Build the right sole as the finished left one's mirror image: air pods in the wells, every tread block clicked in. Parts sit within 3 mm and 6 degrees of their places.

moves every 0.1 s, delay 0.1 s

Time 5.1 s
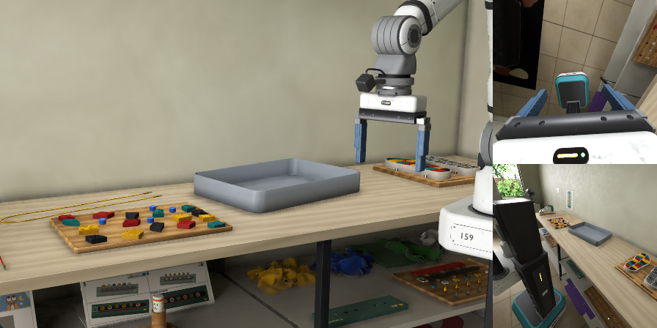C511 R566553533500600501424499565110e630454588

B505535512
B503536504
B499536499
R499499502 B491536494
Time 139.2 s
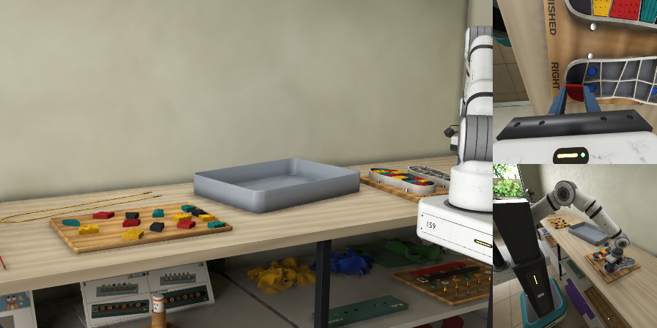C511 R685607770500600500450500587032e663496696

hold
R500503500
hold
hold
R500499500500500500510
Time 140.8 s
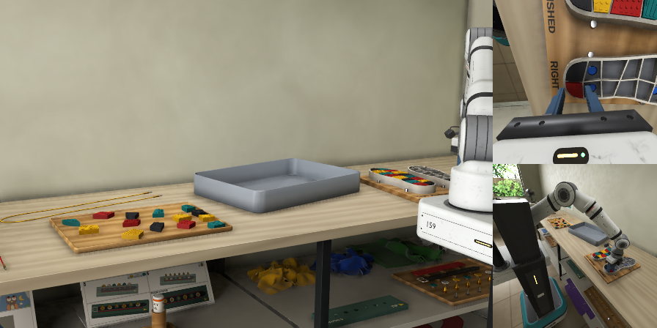C511 R686607771500600500450500587039e663496697

R500500499
R500500500500500500474
R499499501
R499501501
R499504500
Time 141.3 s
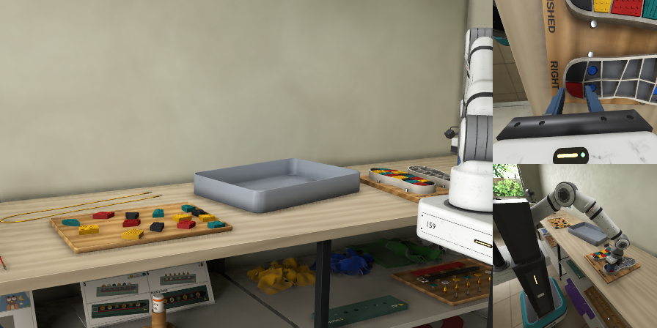C511 R686608771500600500450500587035e663497697

R500508500
R500510500
R500513500
hold
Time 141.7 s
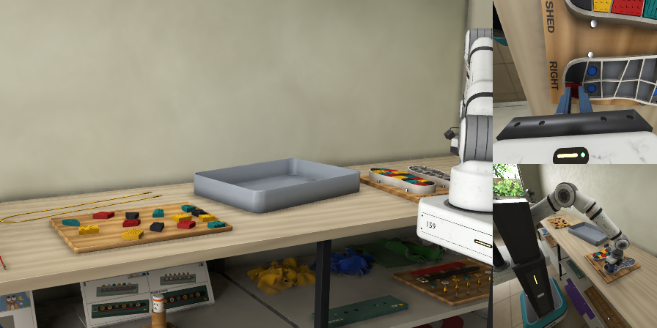C511 R686608771500600500450500587013e663497697

hold
R499502500500499500535
R496491499
R489476495500497500500
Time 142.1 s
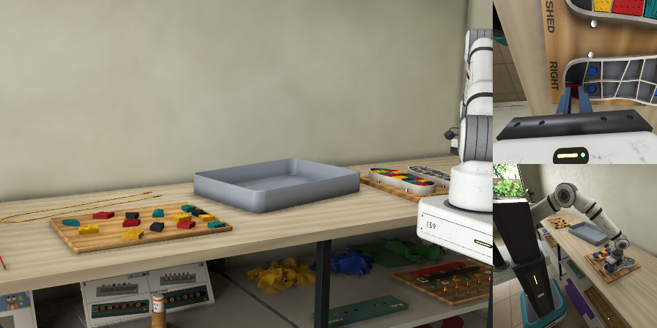C511 R686608771500600499450501586013e663497697

R480463490501495500500
R468464485501492500500
R458473481500491500500
R451483478499490500500
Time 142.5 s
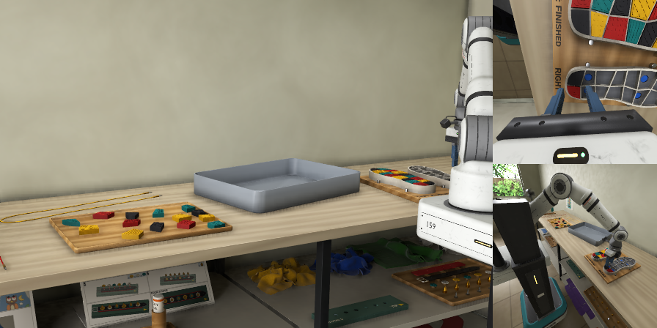C511 R678597767500600500444500583046e658487691

R449491476499490500500
R448496476500490500500
R448499476500490501500
R447500476500490501500
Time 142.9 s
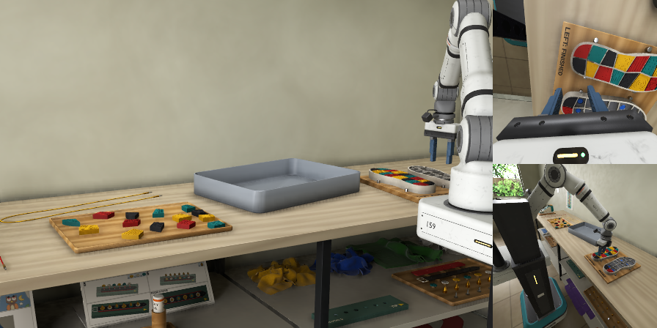C511 R655592757501600500431500573048e645476682

R448500476500490500500
R448499475500490500500
R448499475499490501500
R448500476499490501500
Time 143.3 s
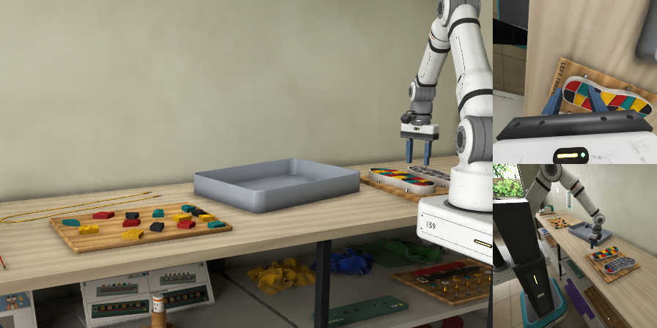C511 R636592748501600501423500563048e637472678

R448500476500490500500
R447500475500490500500
R447500475500491501500
R448501476499491501500
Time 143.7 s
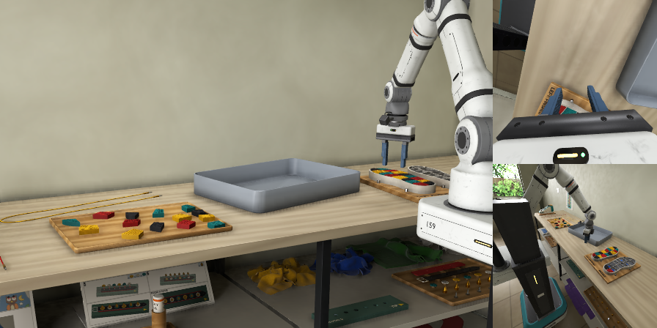C511 R614592738501600500414500552048e627469672

R448500476499490500500
R448499476500490500500
R448499476500490501500
R448500476500490501500
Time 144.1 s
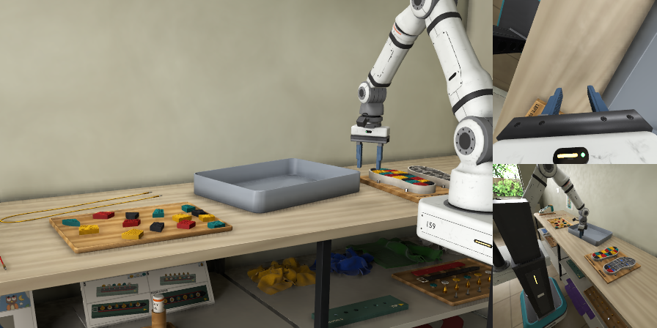C511 R593592729501600500408501539048e618468667

R448500476499490501500
R448500475500490500500
R448500475500490500500
R448500476500490501500
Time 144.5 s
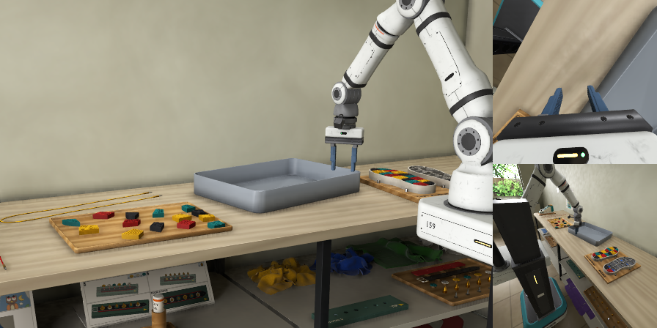C511 R571592719501600500403501526048e608468663

R448500476499490501500
R448500476499490501500
R448500475500490500500
R448500476500490500500
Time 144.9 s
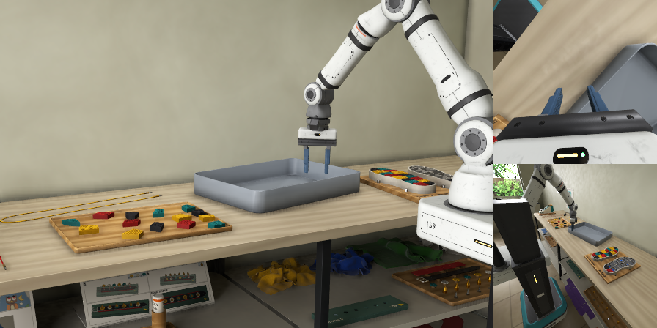C511 R550592709500600500401500512048e597471659

R448500476500490501500
R448500476500491501500
R448500475500491501500
R448500475499490500500
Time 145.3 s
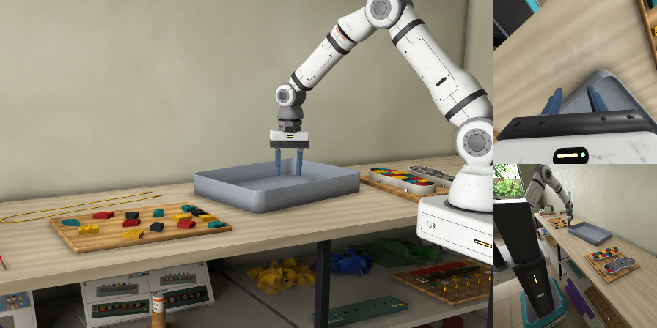C511 R528592700500600500400500498048e586475655

R448500476499490500500
R448499476500490501500
R448500475500490501500
R448501475500490501500
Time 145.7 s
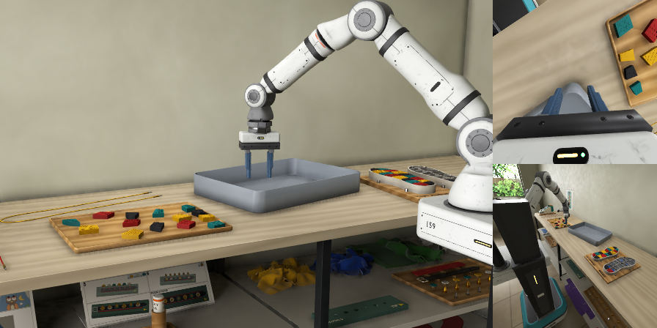C511 R504592689500600500402500482048e572485650

R448505476500490500500
R450511477500490500500
R453518478500490501500
R464524483500490501500
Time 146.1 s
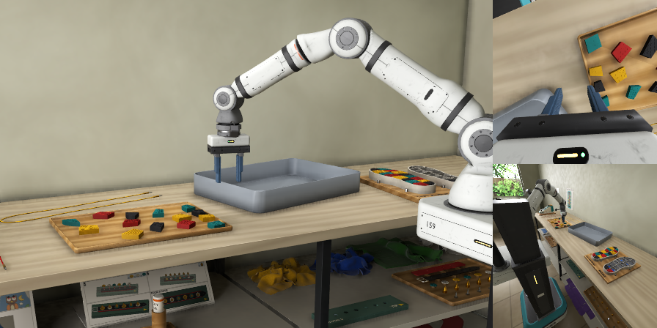C511 R485594680501600500405501470048e562495647

R475526488500491501500
R487524494500493501500
R494520498500494501500
R498513500
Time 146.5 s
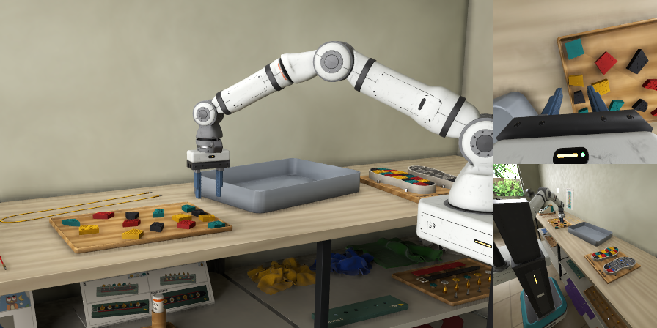C511 R473605675500600500410500457048e553509646

R499508500
R500504500500499500500
hold
hold
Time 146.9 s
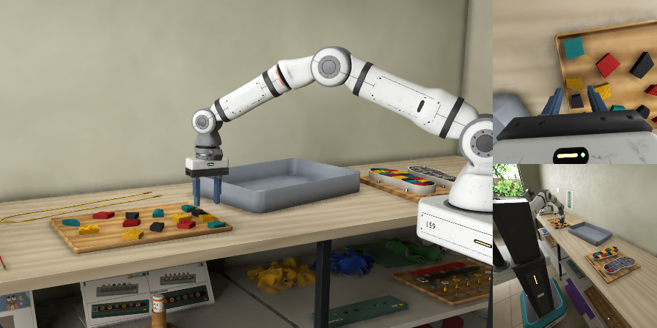C511 R473608675500600500411500455048e553510646

hold
R500507501
R500514503
R500519503
R500517502
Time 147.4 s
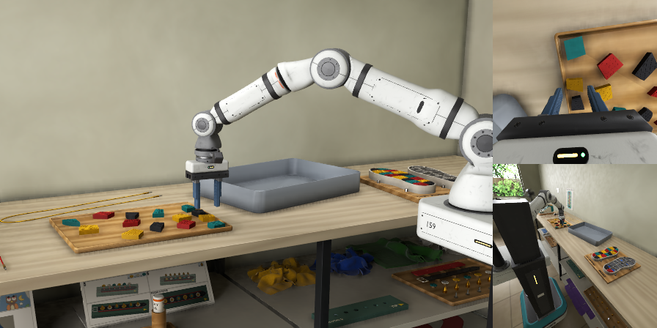C511 R473611675500600500411500454048e552512646

R500513501
R500507501
R500503500
hold
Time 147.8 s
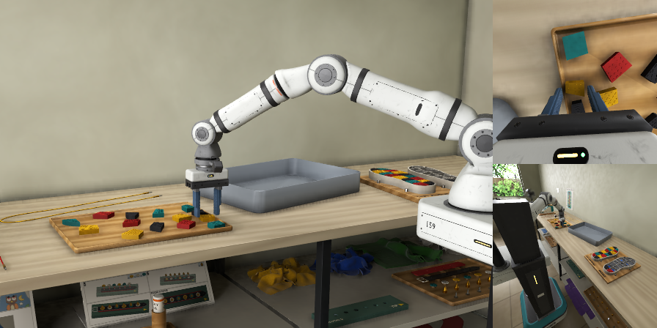C511 R473616676500600500411500454048e551515647

hold
hold
R501500500500500500485
hold
hold
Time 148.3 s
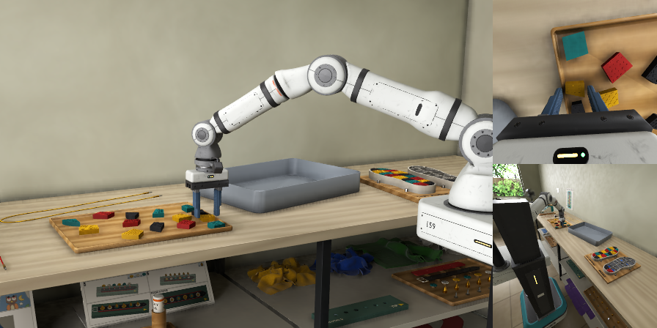C511 R473617676500600500411500454048e551515647

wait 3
R500500500500500500496
hold
hold
R500490501500501500500
R502478501500503500500
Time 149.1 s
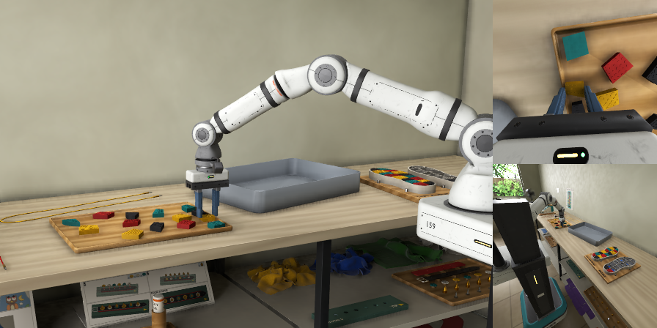C511 R473617676500600500411500454036e551515647

R508463504500506500500
R515455507499510500500
R523457512499515500500
R530466515500518500500
